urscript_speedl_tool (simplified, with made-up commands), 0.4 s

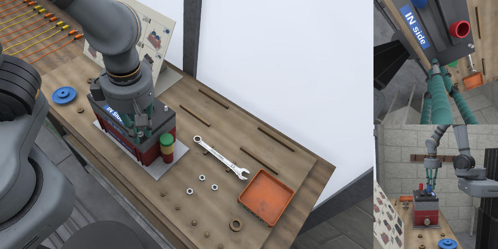R -107 520 349, 1 100 0, 42 0 91, 24. Base. Camera 1560, 2 81 59, 100 -2 0

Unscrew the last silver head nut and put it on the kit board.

speedl(in_tool([0.001, 0.000, -0.004, 0.01, 0.01, 2.15]), a=5)
rq_move(201)
set_base([0.000, 0.000, 0.000])
